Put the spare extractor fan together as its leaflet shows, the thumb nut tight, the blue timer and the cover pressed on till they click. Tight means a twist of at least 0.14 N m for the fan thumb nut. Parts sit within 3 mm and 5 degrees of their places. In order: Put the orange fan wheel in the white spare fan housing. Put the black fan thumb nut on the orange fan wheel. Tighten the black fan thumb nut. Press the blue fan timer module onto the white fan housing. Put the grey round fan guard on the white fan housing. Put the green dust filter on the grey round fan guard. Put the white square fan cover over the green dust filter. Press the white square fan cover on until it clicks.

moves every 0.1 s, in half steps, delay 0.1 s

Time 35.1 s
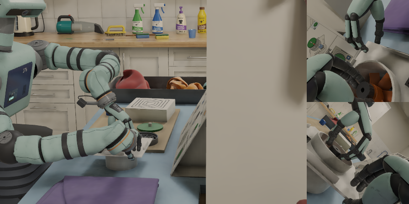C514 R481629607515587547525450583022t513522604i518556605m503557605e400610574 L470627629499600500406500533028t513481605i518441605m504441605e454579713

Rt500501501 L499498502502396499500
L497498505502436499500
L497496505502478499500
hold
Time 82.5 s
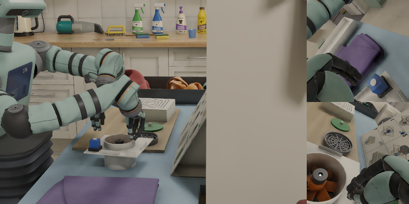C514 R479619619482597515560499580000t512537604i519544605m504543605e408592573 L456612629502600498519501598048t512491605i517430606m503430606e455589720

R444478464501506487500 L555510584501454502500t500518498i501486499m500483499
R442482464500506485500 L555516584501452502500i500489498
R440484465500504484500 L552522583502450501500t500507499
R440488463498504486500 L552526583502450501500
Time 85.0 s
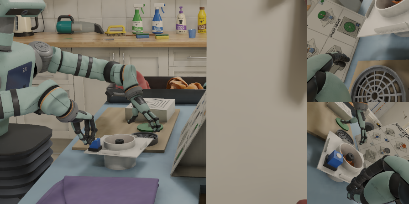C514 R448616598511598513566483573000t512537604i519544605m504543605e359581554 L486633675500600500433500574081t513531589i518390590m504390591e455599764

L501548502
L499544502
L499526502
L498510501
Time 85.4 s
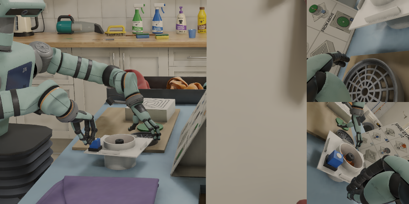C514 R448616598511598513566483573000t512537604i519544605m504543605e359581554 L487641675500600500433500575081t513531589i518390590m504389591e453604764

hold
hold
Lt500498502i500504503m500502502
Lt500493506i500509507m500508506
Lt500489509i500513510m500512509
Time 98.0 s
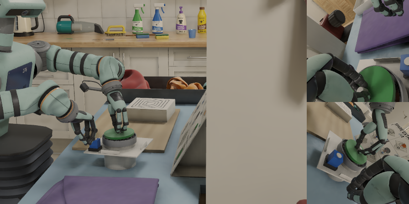C514 R448616597511598513566483573000t512537604i519544605m504543605e359581554 L469619630500600500445500584005t513470604i518453605m504451605e457588723

hold
hold
hold
R499482502 Lt501496499i499503499m500502499
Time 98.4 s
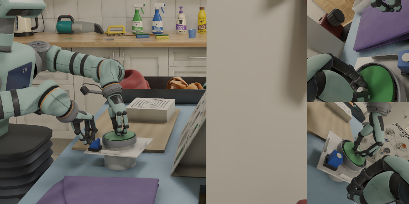C514 R448616597511598513566483573000t512537604i519544605m504543605e359581554 L469621631500600500445500584005t513470604i518453605m504451605e457590724

R499468504 L499496502t500501500i500499500m500500501
R501466518 L499490502m500499500
R504470536498498499500 L499484502t500501500i500498500m500498500
R510480551496498499500 L499476502t500502500i500498500m500497500
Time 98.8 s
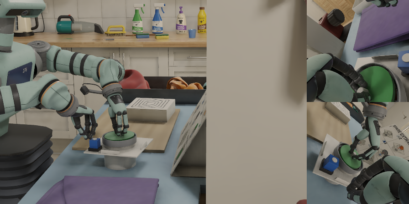C514 R449611599511598513566483573000t512537604i519544605m504543605e361579554 L469620630500600500445500584007t513471604i518452605m504451606e457589724

R513490561 L498466507t500503500i500497500m500497500
R514494565496498501500 L502458520500502500500t500509500i500490500m500491500
R514496565496498499500 L504460538t500514500i500485500m500487500
R514496565496498499500 L511472570501504498500t500515500i500484500m500485500
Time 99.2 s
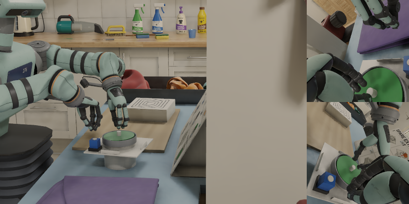C514 R452609611511599510565485575000t512537604i519544605m504543605e370581555 L469614632500600500446500584015t513475604i518448605m504447605e458586725

R514496565496498499500 L515484598503506497500m500490500
R514498567496498499500 L518492607504506499500
R512500565494498500500 L518496607504506499500
R511500563494498500500 L516498608504508499500
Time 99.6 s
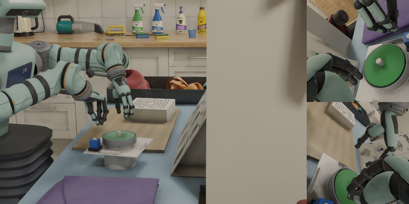C514 R455609625511599507564488576000t512537604i519544605m504543605e382584558 L472610651502600501449500586043t513489604i518433605m504432605e460585742

R513500563496498499500 L516500608504508501500e487514595
R513500563496498499500 L518500609504508499500e480514593
R513500563494498500500 L518500609506508498500i499500500e474508592
R514500565494498500500 L518502607506510498500
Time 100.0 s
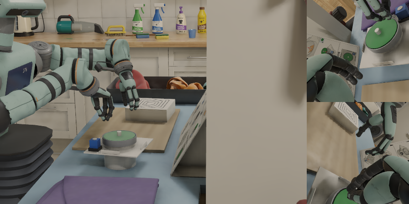C514 R458610638510599502563492577000t512537604i519544605m504543605e395586564 L476610674503600503454499589045t513490604i518432605m504432605e457587764

R512500565494498500500 L518502607506510498500
R511502563494498500500 L518504607506510498500
R513502561494498500500 L517502605505510496500
R513502561494498500500 L518502607505510496500
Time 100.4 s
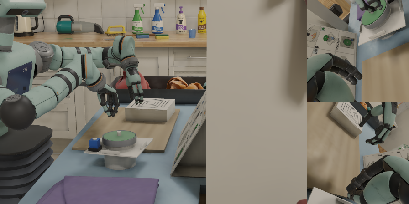C514 R462611652510599497562496579000t512537604i519544605m504543605e409586573 L481611697506600506461497592045t513490604i517432605m504432605e449587784

R513502563493498498500 L518504607506510498500
R513504563493498498500 L517504605506510498500
R513504561496498499500 L517504605505508496500e448496552
R511504561496498499500 L517504605503508497500
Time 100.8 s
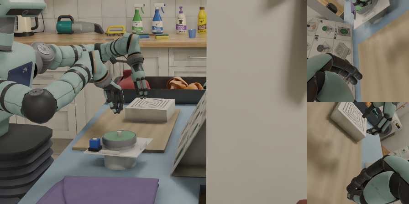C514 R465613666510599492560500580000t512537604i519544605m504543605e420585584 L485612721509599508468495595045t513490604i517432605m504432605e437585799

R512504559494498500500 L517504605503510497500
R512504559494498500500 L515504606505510496500
R513504561495498497500e530506562 L516504603505510496500
R513504561495498497500 L516504603505508496500
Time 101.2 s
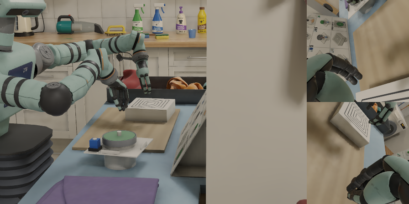C514 R469614679510599487559505581000t512537604i519544605m504543605e428584597 L489614744512599509475494597045t513490604i517432605m504432605e425582809

R512506559496498499500 L516506603505508496500
R512506559496498499500 L516506603505508496500
R512506559498498499500 L515508604503508497500
R512506559498498499500 L515508606503508497500
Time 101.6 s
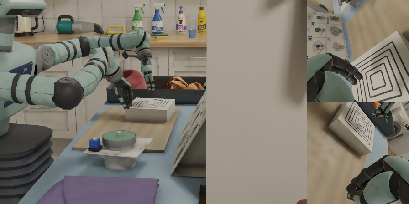C514 R472616693510598483558508581000t512537604i519544605m504543605e434583612 L493615768516598511481492598045t513490604i517432605m504432605e418579813

R512508557498498499500 L515510604505506496500
R511510555497498497500 L514512602504504499500
R510512549 L515512600504504499500
R506510538499500498500 L513516584504504499500
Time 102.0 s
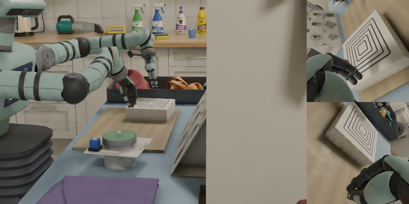C514 R476619708511597480557510582000t512537604i519544605m504543605e436583629 L498618794518598511487491599045t513490604i517432605m504432605e418582814

R504510522i499498500 L508516560504502499500
R500504508500500500500 L502508531
L498502507502500499500
R498496499
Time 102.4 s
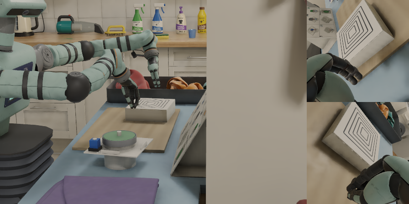C514 R477621712511597479557511582000t512537604i518544606m504543605e436584632 L500621805519597512488490599045t513490604i517432605m504432605e420584812

hold
hold
hold
R497498497
L497496497
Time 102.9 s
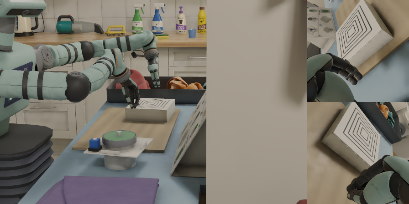C514 R477621712511597479557511582000t512537604i518544606m504543605e436584632 L500622805519597512488490599045t513490604i517432605m504432605e420584812

R497496497
hold
L495496497
hold
Lt503498501i501496500m500499500
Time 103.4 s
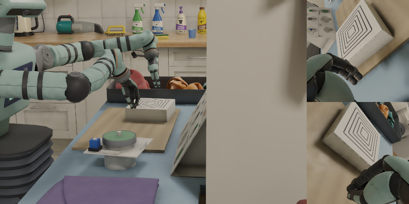C514 R477621712511597479557511582000t512537604i518544606m504543605e436584632 L500622805519597512488490599045t513490604i517432605m504432605e420584812

Lt521487500i503481498m500489502
Lt540467490i506464490m500466499
Lt541449475i509456480m501452490
Lt527451470i508466479m501451477
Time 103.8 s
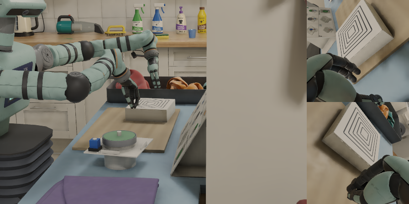C514 R477621712511597479557511582000t512537604i518544606m504543605e436584632 L500622805519597512488490599049t533479604i520415603m504419608e420584812

Lt507464476i506478481m501468477
Lt499482488m501483484
Lt498492495
Lt498496498
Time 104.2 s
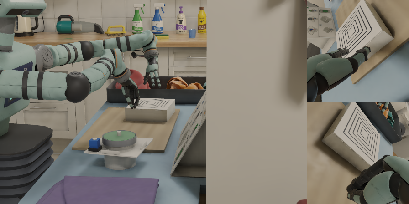C514 R477621712511597479557511582000t512537604i518544606m504543605e436584632 L500622805519597512488490599043t560430575i528379580m505370585e420584812

Rt502504498i501502500m500501500
Rt516508497i503523503m499510504
Rt533517489i507553495m499541505
Rt540525479i509568478m500572491
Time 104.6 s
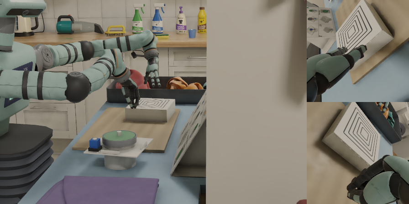C514 R477621712511597479557511582000t516539603i519549607m504545606e436584632 L500622805519597512488490599041t558426573i529377578m505368582e420584812

Rt531526473i507555472m502572478
Rt517521477i504530477
Rt505513487m501520484
Rt502505495i501505493m500510489
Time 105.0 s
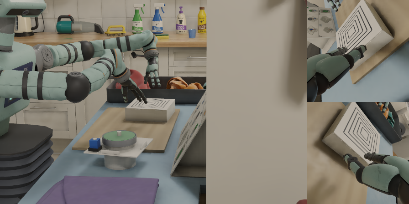C514 R477621712511597479557511582041t558566578i528618585m504622593e436584632 L500622805519597512488490599041t558426573i529377578m505368582e420584812

Rt498504499i500503496m500506493
hold
hold
R497524497 L497522497502500499500
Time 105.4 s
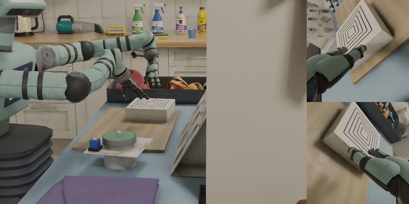C514 R477621712511597479557511582042t558573573i529622578m505632582e436584632 L500622805519597512488490599041t558426573i529377578m505368582e420584812

R496550495499498498500 L496548495
R498560499 L496558495
R499556504 L496556493
R499540511 L494540487
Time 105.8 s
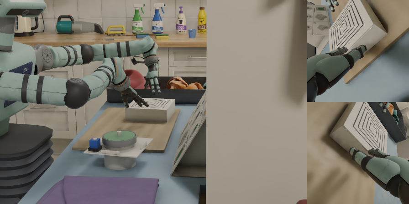C514 R477631712512597479556511582041t557574573i529623578m505632582e435590632 L499631804519597513488489599041t558426573i529377578m505368582e419588812

R500522515 L491520484
R501508512 L491506482
R501500510 L492500486
R500496506 L495496491
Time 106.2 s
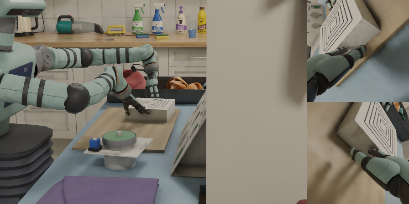C514 R477638715512597479556511582041t557574573i529623578m505632582e434594635 L499637801519597513488489599041t558426573i529377578m505368582e418592813

L498498492
Ri501502498m501502497 Li501498497m501498497
R499498502500500500500i501502497m502503496 Lm501497496
Ri502503496m502504495 Li502497496m502497495
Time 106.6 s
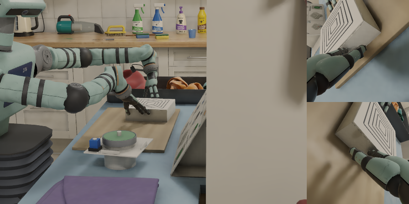C514 R478637715512597480556510582039t557574573i528621581m504630585e434594636 L498637801519597512488490599039t558426573i528379581m504370585e418592813

R498494499 L498494492m502496494
R495474489i502504494m502504494 L495476483i502497495m502496494
R491454474m502504493 L491456467m502496493
R484452449i502504494 L485452440i502496493m502495492
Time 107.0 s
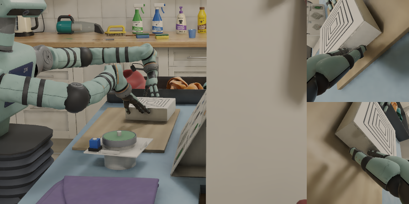C514 R478635713512597479557510582040t557574573i528621580m504630584e435593634 L499635799519597513488489599039t558426573i528379581m504370585e417591813

R479458425i502504494m502505492 L479458419m502495491
R478464415501500502500i502504493 L479462408i502495491m502494490
R478468415m502506491 L480466408498504499500i502494491m502494490
R479468417i501504493m502506491 L480468408i502494490m502494489
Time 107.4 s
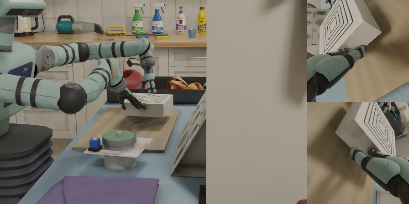C514 R474627697512597480557510582040t557574573i529622580m505630584e434589618 L495627782520597514488488599039t558426573i528379581m505370585e415586814

R479470417498500501500m502506490 L480468406498504501500i502494490m502494489
R479470417i502505492 L480470406m502494488
R478472415499500502500i502505491m503506489 L479470404i502495490m502494487
R476472415m503506488 L479472404i502495490m502493486
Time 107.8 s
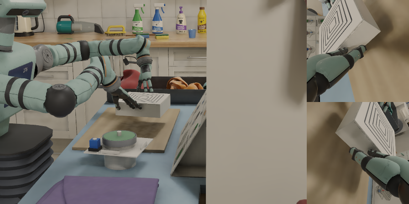C514 R470622678512597479558510581040t557574573i529622579m504631584e429586600 L492622763520597514489488599040t558426573i528378580m504369584e418584813

R476472415501500502500i502505490m502507488 L479472404i503495490m502493485
R479474417500500500500i502506490m503507487 L479472404498504499500i502495489m502494489
R479476417498500501500m503507487e452492439 L479474402498506499500i502495489m502495492
R477474417i502505490m503506488 L479474402i502495489m503495494
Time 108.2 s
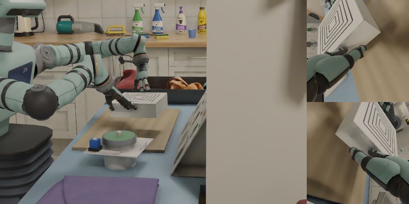C514 R466617658512597479559510580041t557574573i529622579m504632583e420583583 L489617744520597514489488599040t558426573i528378579m504369579e425584809

R477476417501500502500i502504491m503506487 L479474402498504501500i503495488m503495495
R479476417i502504491m503506488 L478476400i503494487m503495495
R478476415i502505490m504506487 L478476400498504501500i503494486m503495495
R478478415i502504490m504507485 L479476402498506501500
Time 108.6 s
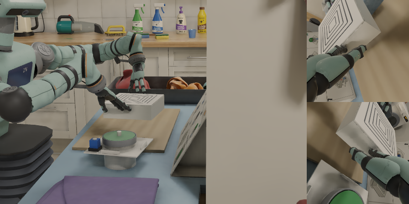C514 R461613639511597480560510580042t557574573i529623578m504632582e406580570 L485613724520597514490488599039t558426573i528379577m504369582e436586801

R479480417498500501500i502504490m504507485 L477478403i503493489m504494492
R477480417i502505490m503507484 L477480403i504493491
R477480417i502505489 L476480401i504493492
R479484417500500500500i503505489m504506486 L476480401i503494493
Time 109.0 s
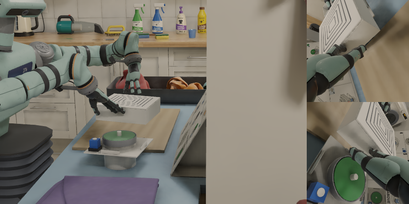C514 R457609619511597479561510579042t557574573i528624577m504633580e389576560 L482610704520597514491488599040t558426573i529378576m505368582e447585788

R479486417i503505488m504508484 L479484402498506501500
R479490419i503505488m504506491 L476488401
R480494422i503505488m504505492 L476494405e530508415
R483506438i503505488m504505494 L478504421498504499500m504494490
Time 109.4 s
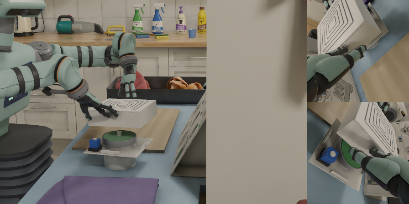C514 R453608599511597480561509578043t557574573i529624576m504633576e372570556 L479608684520597514492488599040t558426573i529378580m504369583e455584772

R486514458498498501500i503505488m504505495 L484512442i503493489
R493508483i503505488m504504495 L489508468i503493488m504494490
R497498503i503505488m504504495 Lm503494491
Ri503505487m504503496 Li502493488m503495493
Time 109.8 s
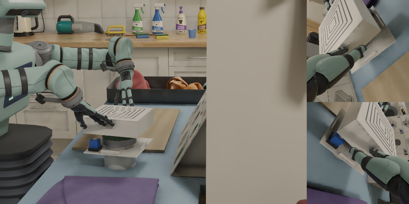C514 R451611589511597479562510578043t557574573i529624576m505634579e365567555 L477611675520597513492488599040t558426573i530378579m505369582e458586761

Ri503505487m504502497 Lm503495494
Ri503505487 L494494493i502493487m502496495
Ri503505487 Lm502497496
Ri503505487m504502496 Li502492487
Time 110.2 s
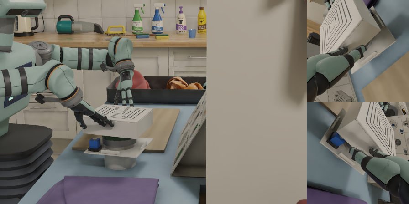C514 R451611589511597479562510578042t557574573i529624576m505633580e365567555 L477611674520597513493488599040t558426573i529378580m505369583e458586761

R499496511i503505487m504502497
R497512513501498498500i503505487m504502498 L493504498501504496500m502497496
R494534514504500493500i503505487m503501499 L493518498502504493500i502491485
R493542512i502505487m503502498 L493528496503502495500m502497496
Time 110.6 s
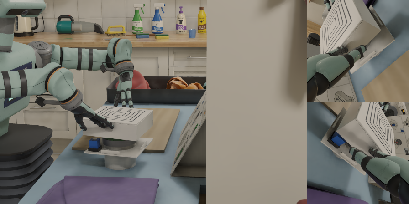C514 R451615590513597480562508578042t557574573i530624577m506633581e363567555 L477613675523596514493488599039t558426573i529379580m505370584e458588761

R496538509501498496500 L495532495
R499530511m502502497 L495528497499502498500i502491485m502498497
R499520511i502506488 L495520497m502499499
R497512511i502506491m502503495 L495514497m501499499
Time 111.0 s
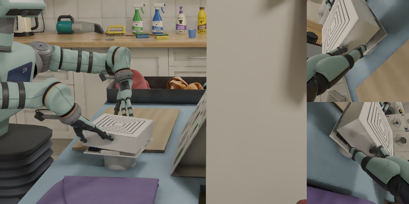C514 R450622590515597481563506578041t557574573i529622575m506631583e363569555 L477619675525596514493487599040t558426573i529377578m506369582e457591761

R497510511 L495510497m501500500
R498508509i503506492m503504494 L495508495m501500500
R498506509i503506493m503504494 L495508495
Ri503506493 Lm500501501
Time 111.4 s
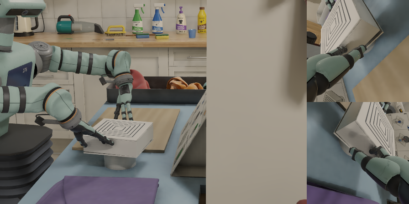C514 R450625590515597480563506578041t557574573i528622575m505632583e363571555 L477622675525596514493487599040t558426573i528377578m506369583e457594762

Li503492485
Ri504506491m503503495
Ri504505493 Lm499498499
R498498509i504504493 L497496497i504491484m499498498
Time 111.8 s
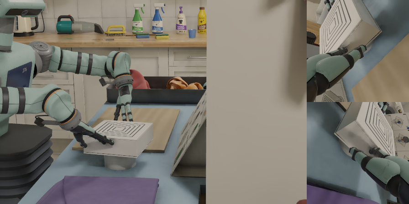C514 R450626590515597481563505578042t557574573i528623577m505632581e363571555 L476623675525596514493487599039t558426573i528378579m506370584e457594762

R497498503i504504493 L499496504i504491483
R494498493 L501496512m499498498
R492496488i503503494m502502497 L502496516
R490492488i502502497m501500500 L503492518i503497493
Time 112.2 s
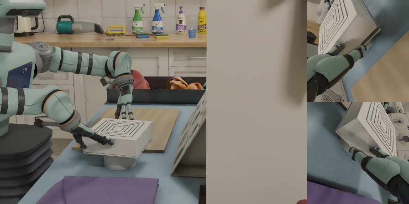C514 R450626588515597481562506578044t557574573i531626573m507634578e362571555 L477623676524596514494487599044t558426573i530371568m505368582e456594763

R495468489497498505500i499499502m498498504 L502476514499500504500i501500500
R502440493496498509500i498497506 L501458504496500507500i499504508
R509446518496498507500i497496507m498498503 L497462480495498505500i497506512
R514472544 L486478458i497506511
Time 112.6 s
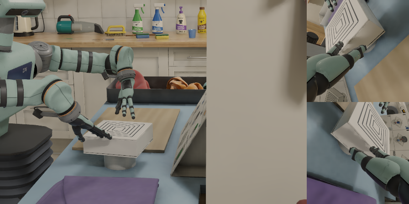C514 R450618587511597480561509579043t557574573i530625575m506633581e362568555 L478618677521597512494489599044t558426573i531372568m504368582e457592765

R514494550 L483496453i498504507
R510508545 L484508459500500500500
R506516529 L489514474
R502518514 L495518491i500501501e497524488
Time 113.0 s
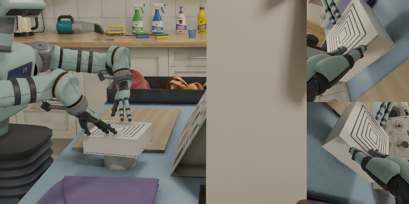C514 R453618596510597479561511579041t557574573i529623578m505632582e369573555 L475618667520597512493489599041t558426573i529377577m504368582e459590756

R498516507 L496518501
R497518503 L499518504
R498518501i502499501m501499502 L501516502m502501502
Ri503498503 Li502503504
